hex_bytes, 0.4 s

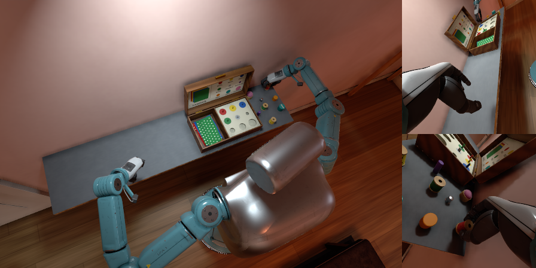R 492 1094 772, -1 99 14, -99 0 -12, 23, tips 15 27 124, 21 65 125, 4 65 125. L -173 954 216, -1 100 0, -38 0 -93, 30, tips 15 -16 124, 15 -78 125, 6 -43 74. Base. Camera 1136, 8 92 38, 100 -9 0

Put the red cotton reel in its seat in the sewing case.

8C78185B98127FB85BEAE800800800800800800800800800800800800800800800B03800800800800800800800800800800800800
